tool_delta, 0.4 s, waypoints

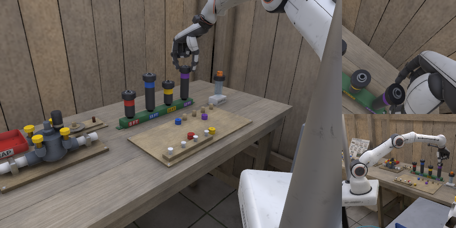R 62 250 1073, 0 100 1, -74 -1 68, 35, tips 14 26 177, 28 102 178, 9 63 99, -14 59 88, -30 57 79. Base. Camera 1218, 0 41 91, 100 -1 0

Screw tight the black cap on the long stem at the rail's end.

R500500501500500500475t484518500i516482499m500500500r500500500l500500499 B500500500
